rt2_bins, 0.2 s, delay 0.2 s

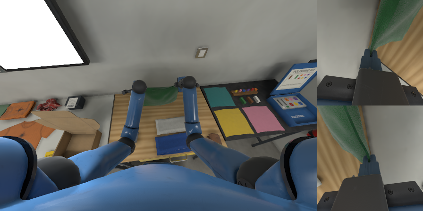R 676 -145 1085, 66 9 -75, 74 10 67, 3. L 634 154 1089, 63 24 -74, -74 -12 -67, 4. Base. Head 0 56. Camera 102 0 1662, 56 0 -83, 0 -100 0

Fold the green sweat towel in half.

0 126 128 119 128 128 128 254 126 128 119 128 128 128 252 128 128 128 128 128
